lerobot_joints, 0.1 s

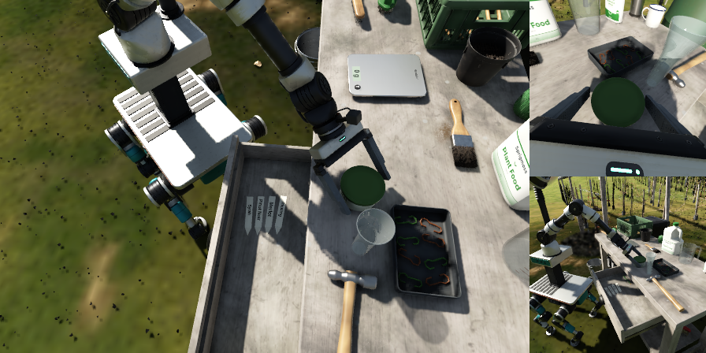R joints -14 49 6 89 63 -17 125, 756 179 916, 76 2 -64, 3 -100 0, 128. Torso joints 190. Camera 892 -183 1638, -40 25 -88, 61 79 -6
{"j1.pos": -14.0, "j2.pos": 49.2, "j3.pos": 6.0, "j4.pos": 89.4, "j5.pos": 63.0, "j6.pos": -17.2, "j7.pos": 125.2, "grip.pos": 100, "t1.pos": 189.8}

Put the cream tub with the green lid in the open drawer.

{"j1.pos": -13.9, "j2.pos": 50.5, "j3.pos": 5.9, "j4.pos": 87.8, "j5.pos": 62.9, "j6.pos": -17.0, "j7.pos": 125.1, "grip.pos": 100, "t1.pos": 189.8}
